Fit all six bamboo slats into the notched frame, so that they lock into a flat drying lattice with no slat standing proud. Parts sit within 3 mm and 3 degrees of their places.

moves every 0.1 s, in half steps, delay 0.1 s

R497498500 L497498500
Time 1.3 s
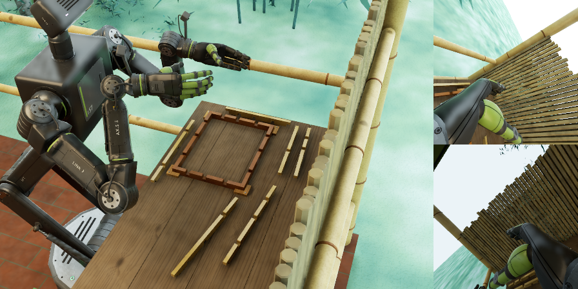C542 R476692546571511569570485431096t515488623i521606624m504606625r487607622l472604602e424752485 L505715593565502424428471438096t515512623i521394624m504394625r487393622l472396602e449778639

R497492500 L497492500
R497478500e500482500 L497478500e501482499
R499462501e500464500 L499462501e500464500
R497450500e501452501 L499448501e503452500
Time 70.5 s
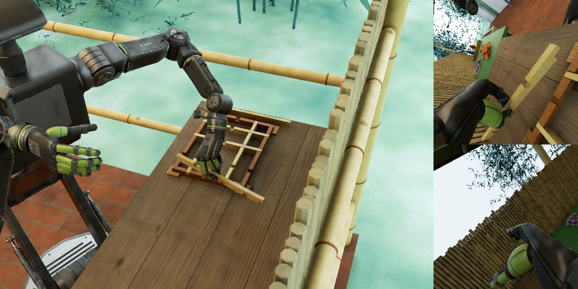C542 R427676456596511525526485405096t515488623i521606624m504606625r487607622l472604602e350737429 L489781533532590472562502579006t515464623i522443625m507443625r490460558l481465560e455719627

L503496551501448499500
L504496550500448500500
L504496547499448499500
L503498548500450500500e430546517
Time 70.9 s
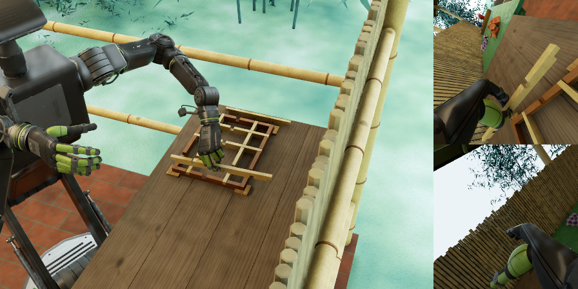C542 R426676456596511525526485405096t515488623i521606624m504606625r487607622l472604602e350737429 L490781544540590485530502595006t515464623i522443625m507443625r490460558l481465560e440728635

L502500547500450500500e430554509
L503500545500448500500e438548502
L503500545501448499500
L503500545501450499500
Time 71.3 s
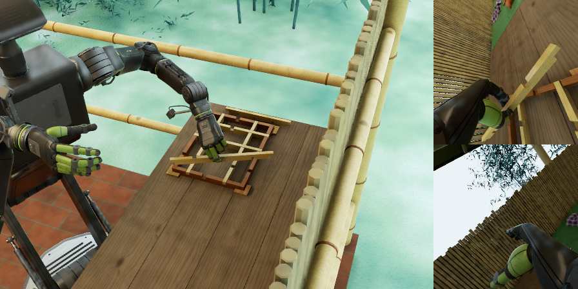C542 R427676456596511525526485405096t515488623i521606624m504606625r487607622l472604602e350737429 L492781557543590503488503599006t515464623i522443625m507443625r490460558l481465560e422740638

L504502547500450500500
L504504547500450500500
L504504547500450500500
L504506547501450499500
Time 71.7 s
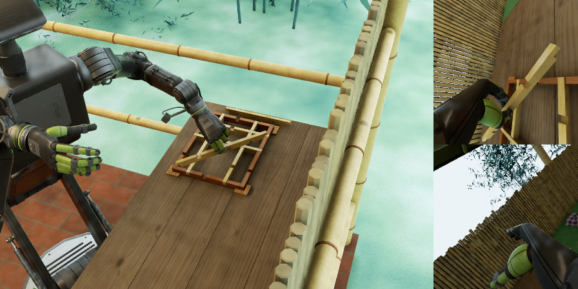C542 R426676456596511525526485405096t515488623i521606624m504606625r487607622l472604602e350737429 L493782566539591516456503590006t515464623i522443625m507443625r490460558l481465560e415746636

L506508546501450499500
L505510544500450500500
L506512543500452500500
L505516539501458499500
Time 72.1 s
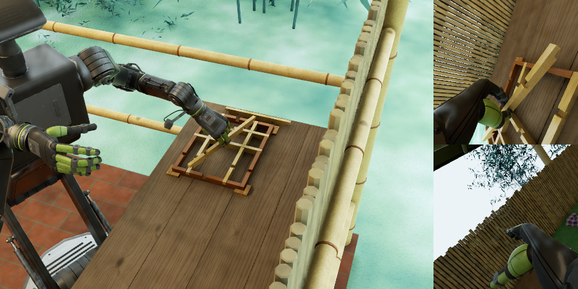C542 R426676456596511525526485405096t515488623i521606624m504606625r487607622l472604602e350737429 L494784577531591529426504568006t515464623i522443625m507443625r490460558l481465560e408755630

L502518533501464499500
L500518524501474499500
L499518514501484499500
L500514506500492500500
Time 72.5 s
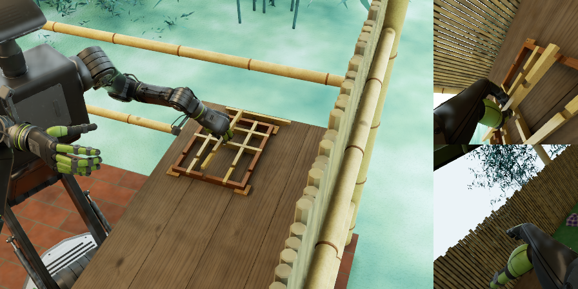C542 R427676456596511525526485405096t515488623i521606624m504606625r487607622l472604602e350737429 L495789585523590536411504545006t515464623i522443625m507443625r490460558l481465560e405762624

L500506503500496500500
hold
hold
hold
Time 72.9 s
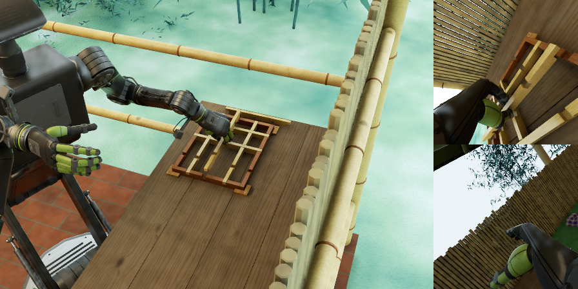C542 R427676456596511525526485405096t515488623i521606624m504606625r487607622l472604602e350737429 L495791586521590537409504542006t515464623i522443625m507443625r490460558l481465560e404763623

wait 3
L492502497501502499500
L488506492
L489512494
L495514497
L497512500
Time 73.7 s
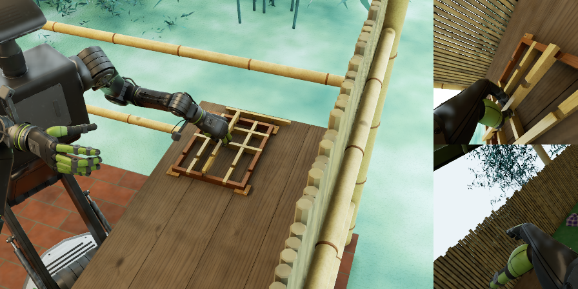C542 R426676456596511525526485405096t515488623i521606624m504606625r487607622l472604602e350737429 L494793585522590538410504542006t515464623i522443625m507443625r490460558l481465560e403763623

L500506500
hold
hold
hold
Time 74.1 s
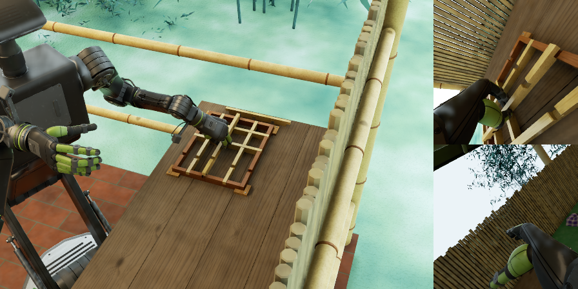C542 R426676456596511525526485405096t515488623i521606624m504606625r487607622l472604602e350737429 L494795585522590538410504542006t515464623i522443625m507443625r490460558l481465560e402764622

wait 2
L497498500
L497500500
L497504500
L497506500
L499506499
L499508499
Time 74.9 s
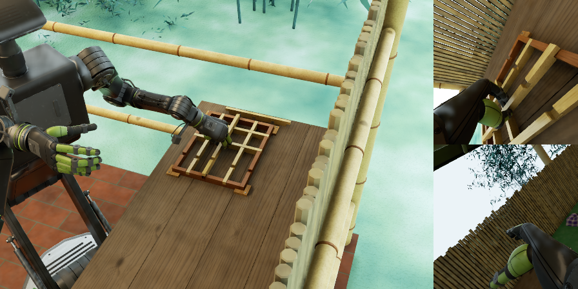C542 R427676456596511525526485405096t515488623i521606624m504606625r487607622l472604602e350737429 L494796585522590538409504542006t515464623i522443625m507443625r490460558l481465560e401764622

L499508499
L497506500
L497506500
L497506500
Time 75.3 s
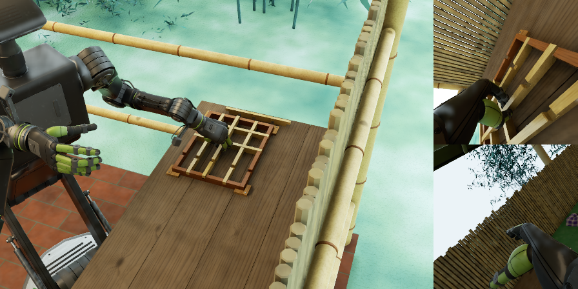C542 R427676456596511525526485405096t515488623i521606624m504606625r487607622l472604602e350737429 L494798585522590538410504542006t515464623i522443625m507443625r490460558l481465560e401765621

L499504499
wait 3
Lt501486495i499508497m499507497l500501500
Lt501500500i500501500m500501500l500499500
Lt500502500i500498500m500498500l500499500
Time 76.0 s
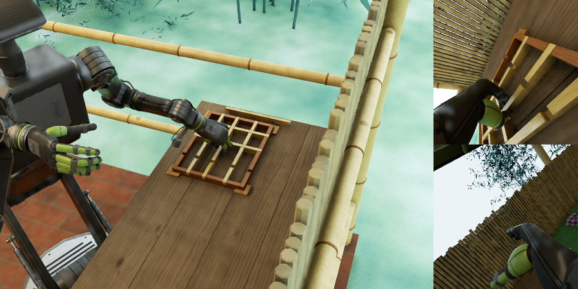C542 R426676456596511525526485405096t515488623i521606624m504606625r487607622l472604602e350737429 L494799585522590538410504542006t515464623i522443625m507443624r490460558l481465560e400765621

Lt500504500i500496500m500496500l501500500
Lt500507500i500491500m500491500r500500502l500499500
Lt500508500i501492500r500500504
Lt500505501i501495500r500501504l499497500
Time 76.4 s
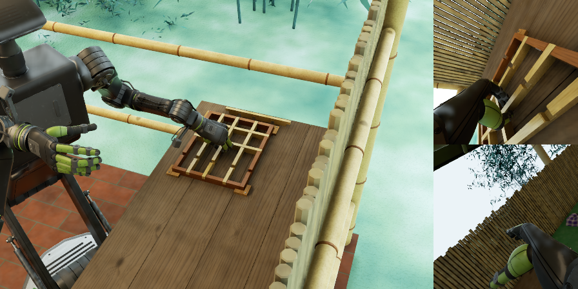C542 R426676456596511525526485405096t515488623i521606624m504606625r487607622l472604602e350737429 L494799585522590538410504542015t515469624i522438625m507438625r490460558l480465560e400765621

Lm499498501l500498499
Li501500500r500500502l500498500
Lm499500500r500500502
L499490501
L499478501r500500502l500499500
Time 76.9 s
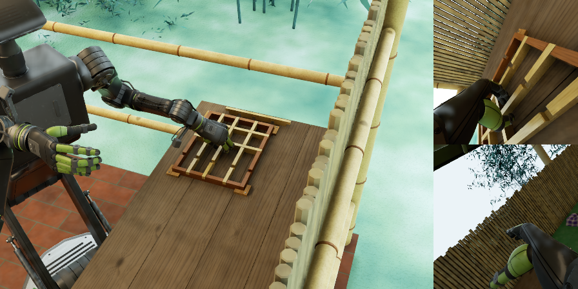C542 R426676456596511525526485405096t515488623i521606624m504606625r487607622l472604602e350737429 L494799585522590538410504542026t515474624i524433625m506433625r490460563l479462560e400765621

L505466506501492501500
L517458517500480503500
L530460527498468504500r500499501
L538468536497460505500
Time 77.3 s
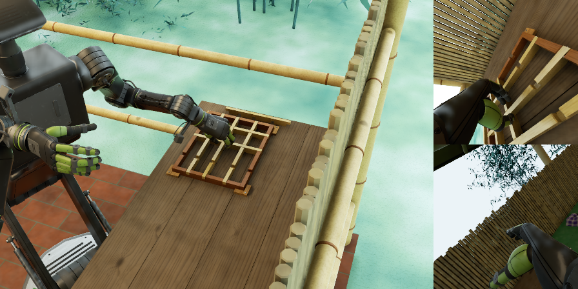C542 R426676456596511525526485405096t515488623i521606624m504606625r487607622l472604602e350737429 L495793587518590539407503536025t515474625i524433625m506433625r490460565l479461560e404765621

L543476542496454504500
L544480544496452504500
L544482544496452504500
L543484545496454504500
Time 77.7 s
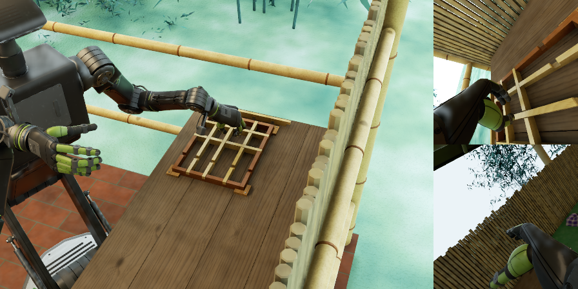C542 R427676456596511525526485405096t515488623i521606624m504606625r487607622l472604602e350737429 L504788596502592539400500504025t515474625i524433625m506433625r490460566l479461560e417768614

L542488543496454504500
L542490543494454503500
L543490545494452503500
L541492546496452501500
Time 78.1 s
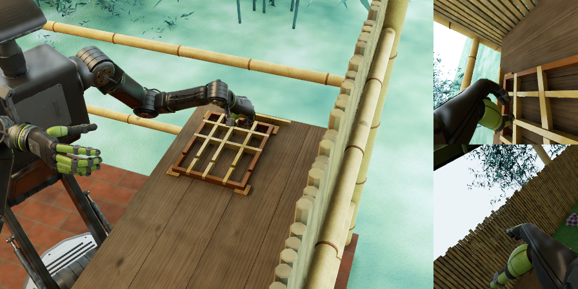C542 R427676456596511525526485405096t515488623i521606624m504606625r487607622l472604602e350737429 L513786605486594532405496470025t515474625i524433625m506433625r490460566l479461560e430767608

L540494545494454500500e560474484
L540494545494454500500
L540494548494454500500
L541498546494454500500
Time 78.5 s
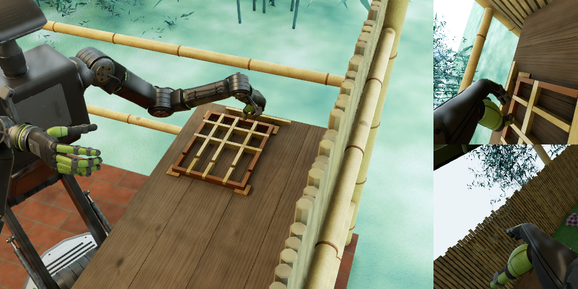C542 R427676456596511525526485405096t515488623i521606624m504606625r487607622l472604602e350737429 L522786615475595521422493438025t515474625i524433625m506433625r490460566l479461560e444762603

L539502543495456497500
L535504542495458497500
L531506537496464498500
L524508530497470497500
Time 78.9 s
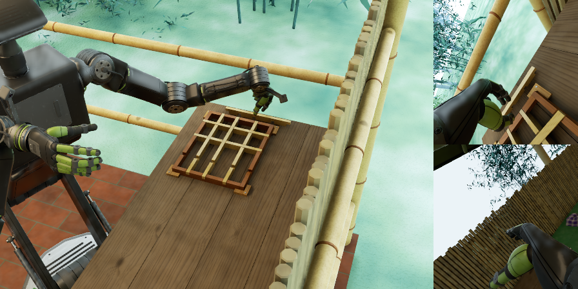C542 R427676456596511525526485405096t515488623i521606624m504606625r487607622l472604602e350737429 L531787624471595506446489416025t515474625i524433625m506433625r490460566l479461560e456753599

L514512522497478497500
L506512513500488497500
L503508506501494499500
hold
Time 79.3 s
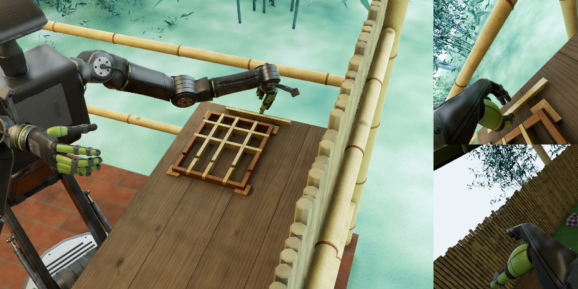C542 R427676456596511525526485405096t515488623i521606624m504606625r487607622l472604602e350737429 L535789629472596500461488409025t515474625i524433625m506433625r490460566l479461560e463746597

hold
hold
hold
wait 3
L496502501503500497500t501496500i500502500m500501500
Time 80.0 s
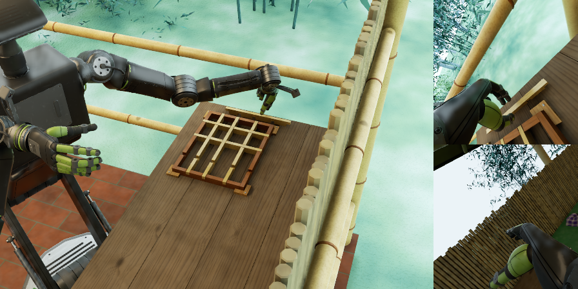C542 R427676456596511525526485405096t515488623i521606624m504606625r487607622l472604602e350737429 L536790629472596500462488408025t515474625i524433625m506433625r490460566l479461560e463745596

L493508501507500496500t501490498i499505499m500504499r500500499l500500498
L490512501512500495500t501495499i500502499m500502499r500500501l501500500
L490510501513500494500t500502500i500499500m500501500r500500501
L492512500509500495500m500499501r500500501l500500501
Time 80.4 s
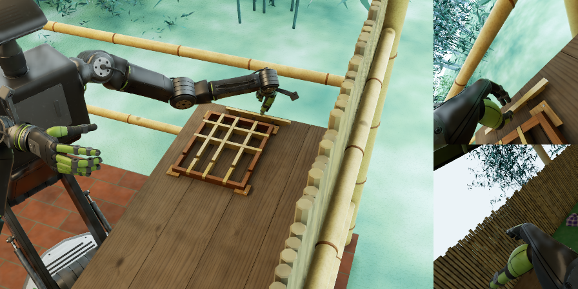C542 R427676456596511525526485405096t515488623i521606624m504606625r487607622l472604602e350737429 L535792629474596504462494408015t516467623i523437625m506436624r490460565l479461559e461748596

L493512501506500497500i500499501
L496510501
L497508500501500499500
L497508500
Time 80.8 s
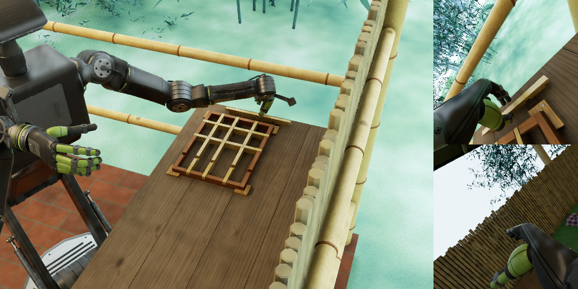C542 R427676456596511525526485405096t515488623i521606624m504606625r487607622l472604602e350737429 L534795629476597509462499408022t515472624i524435626m506435625r490460566l478461560e459751596

L496510498
L497510500
L497508500
L497504500
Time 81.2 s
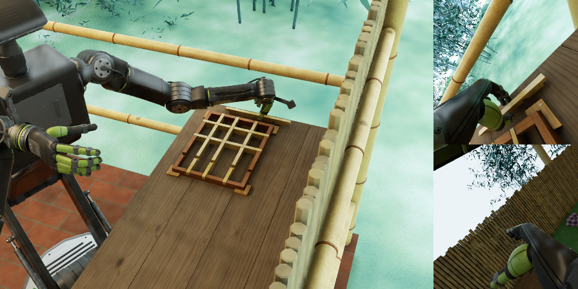C542 R427676456596511525526485405096t515488623i521606624m504606625r487607622l472604602e350737429 L534798629477597509462500408022t515472624i524435626m506435625r490460566l478461560e458752596

L497502500
hold
hold
hold
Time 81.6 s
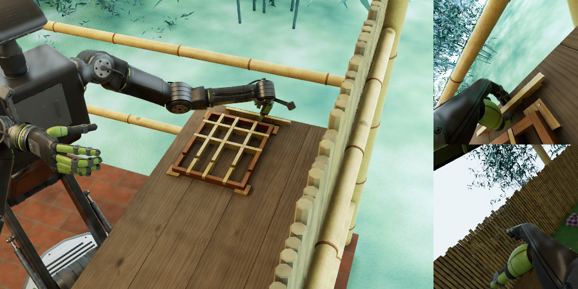C542 R427676456596511525526485405096t515488623i521606624m504606625r487607622l472604602e350737429 L534799629477597510462500408022t515472624i524435626m506435625r490460566l478461560e459752595

Lt500495500i500506500m500505500
hold
Lt500495500i500506500m500505500
Lt500496500i500504500m500505500
Lt500496500
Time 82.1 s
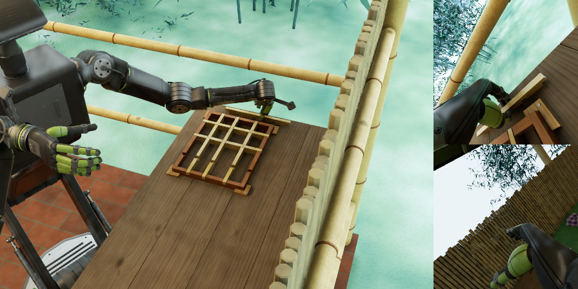C542 R427676456596511525526485405096t515488623i521606624m504606625r487607622l472604602e350737429 L534799629477597509462500408012t515467624i524441626m506440625r490460566l478461560e459752595

Lt500494498i499505498m500503498
Lt502479491i498512495m499509494r500500497l501500498
Lt504469485i497516493m499514492
Lt504472487i497514494m499513494r500500497l501500497
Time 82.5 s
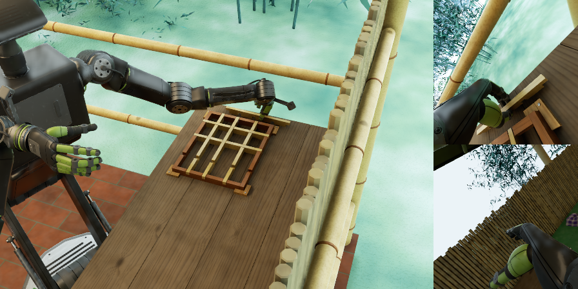C542 R427676456596511525526485405096t515488623i521606624m504606625r487607622l472604602e350737429 L534799629477597509462500408006t515464623i524443625m506442624r490460564l479461558e459752595

Lt504470486i497516493m499514493r500500497l501500497
Lr500500497
Lt504472486r500500497l500500498
Lt504474488i497515494m501512494r500500497l500500498
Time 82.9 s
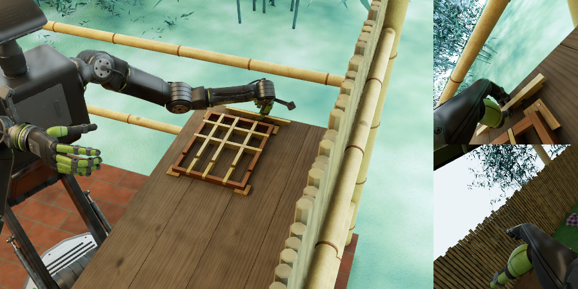C542 R427676456596511525526485405096t515488623i521606624m504606625r487607622l472604602e350737429 L534799629477597509462500408006t515464623i524443625m504442625r490460561l479461555e459752595

Ll502503503
Ll502502503
Ll502502504
Lm499513493l502502504
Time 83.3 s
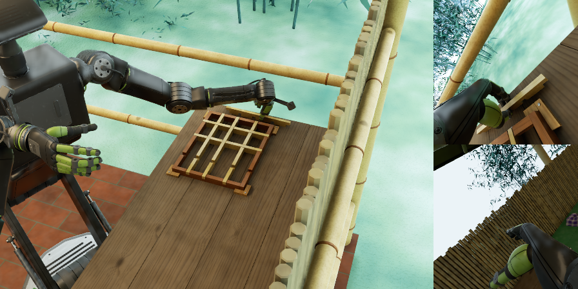C542 R427676456596511525526485405096t515488623i521606624m504606625r487607622l472604602e350737429 L534799629477597510462500408006t515464623i525443625m506442625r490460559l480463557e459752595

Li496514494
hold
hold
hold
hold
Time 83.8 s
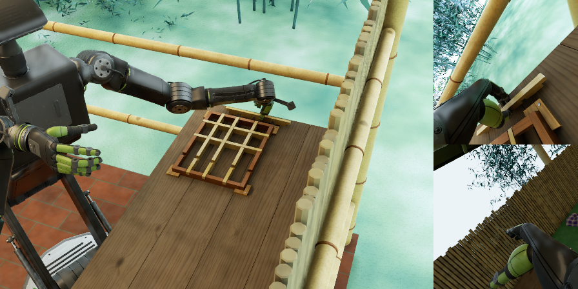C542 R427676456596511525526485405096t515488623i521606624m504606625r487607622l472604602e350737429 L534799629477597509462500408006t515464623i524443625m506442625r490460559l481465560e459752595

hold
L497480500
L495460497
L487444482
L474436462500498500500
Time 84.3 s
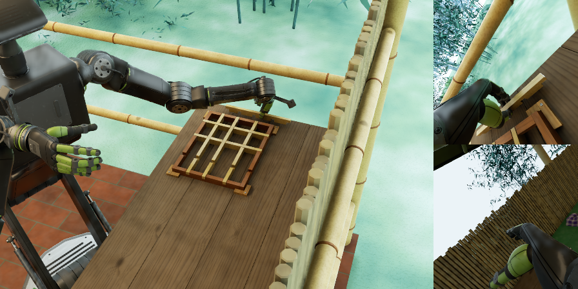C542 R427676456596511525526485405096t515488623i521606624m504606625r487607622l472604602e350737429 L534795629477597510462500408006t515464623i523443625m506442625r490460559l481465560e458752596

L459442440
L450456424503500500500
L445468415503500500500
L444476411e476540455
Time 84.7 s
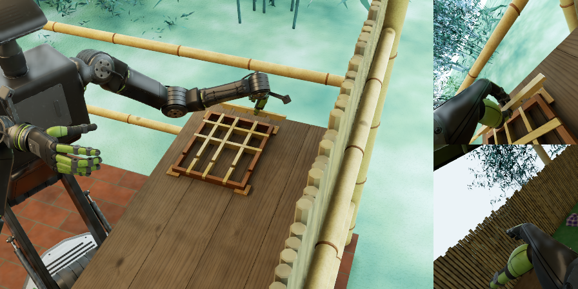C542 R427676456596511525526485405096t515488623i521606624m504606625r487607622l472604602e350737429 L527784617477597511462501407006t515464623i523443625m506442624r490460559l481465560e454757595

L443484409501498501500e474550399
L441490408e469550364
L442494405501498501500e463538366
L441498408503500500500e458528384
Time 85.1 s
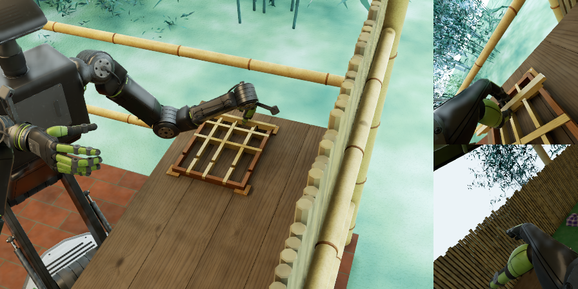C542 R427676456596511525526485405096t515488623i521606624m504606625r487607622l472604602e350737429 L515781598478597511463502407006t515464623i523443625m506442624r490460559l481465560e448767577

L441504408503500500500e452520398
L443510412e448514412
L448516418503498500500e449510428
L453522427e451508442
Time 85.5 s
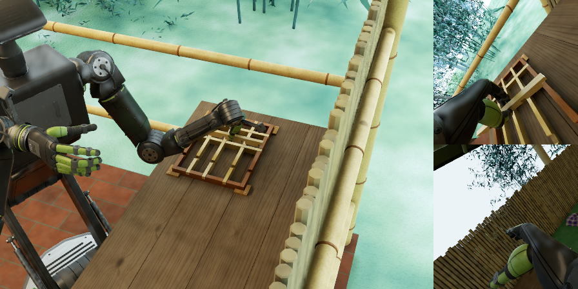C542 R427676456596511525526485405096t515488623i521606624m504606625r487607622l472604602e351736429 L503782579478597513463504407006t515464623i523443625m506442624r490460559l481465560e437772555

L462526443501500501500e454504452
L472528460501500501500e464504468
L484526476e478504490
L492520491e491506505
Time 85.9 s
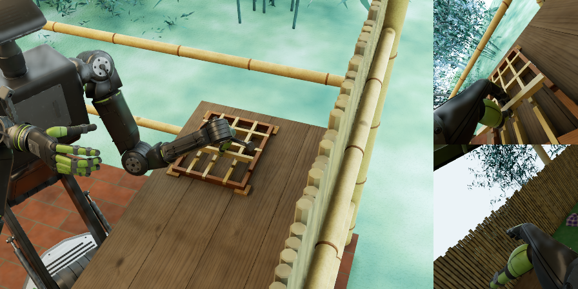C542 R426676456596511525526485405096t515488623i521606624m504606625r487607622l472604602e351736429 L495788566478596514464505407006t515464623i523443625m506442624r490460559l481465560e427774545

L496510498e498504507
hold
hold
hold
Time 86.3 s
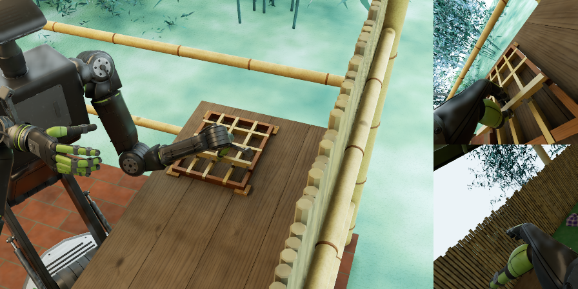C542 R426676456596511525526485405096t515488623i521606624m504606625r487607622l472604602e351737429 L494791565477596514464505407006t515464623i523443625m506442624r490460559l481465560e426775546

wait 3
L500504500
L501512499500502497500
L501516499
L500516500e496506514
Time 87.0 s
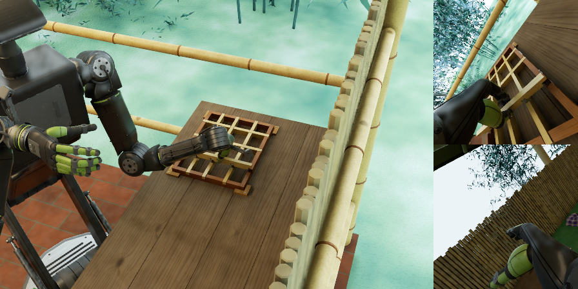C542 R427676456596511525526485405096t515488623i521606624m504606625r487607622l472604602e351737429 L494793565478597514463506407006t515464623i523443625m506442624r490460559l481465560e425775546

L499512501
L497506503
hold
L499498501
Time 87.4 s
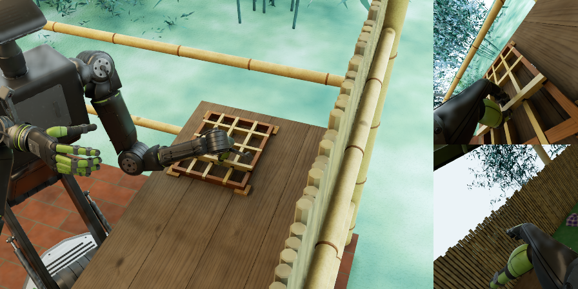C542 R427676456596511525526485405096t515488623i521606624m504606625r487607622l472604602e351737429 L494795565479597514463506407006t515464623i523443625m506442624r490460559l481465560e424776548

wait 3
L497498500
L497500500500502500500
L497504500
L499506501
L499508501
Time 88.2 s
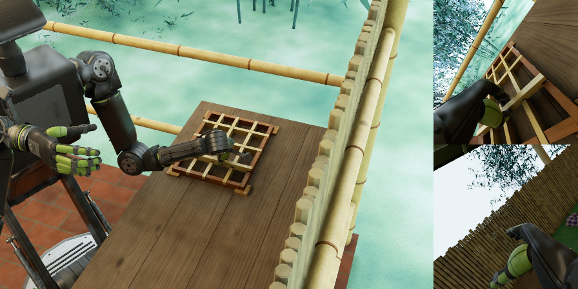C542 R426676456596511525526485405096t515488623i521606624m504606625r487607622l472604602e351737429 L494796565479597515463506407006t515464623i523443625m506442624r490460559l481465560e424776548

L499508501
L497508500
L497508500
L499508501
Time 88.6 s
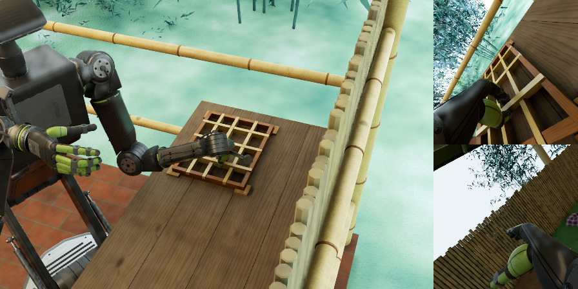C542 R426676456596511525526485405096t515488623i521606624m504606625r487607622l472604602e351737429 L494798565479597515463506407006t515464623i523443625m506442624r490460559l481465560e423776548

L499506501
L497504500
hold
hold
